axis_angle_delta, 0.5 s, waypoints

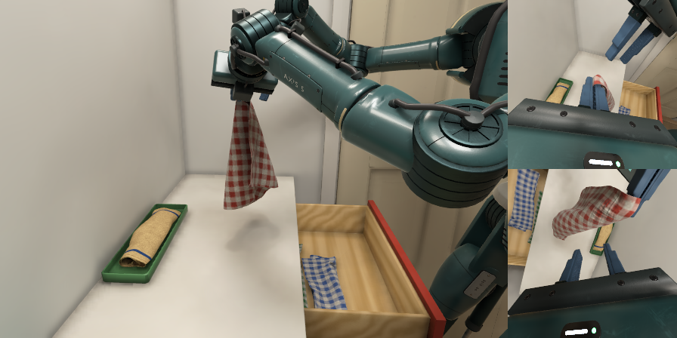R 566 -122 1128, 35 31 -88, 67 58 47, 40. L 595 -27 1130, 28 -83 -48, -96 -24 -16, 2. Base. Camera 481 665 1208, 11 -94 -32, -99 -11 0

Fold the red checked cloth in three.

right position: -0.3 -0.6 0.1; rotation: -0.88 0.30 -0.37 0.5
left position: -1.1 2.3 2.3; rotation: 0.94 -0.30 0.14 11.9; gripper: 0.0
base: -0.1 0.0 0.0
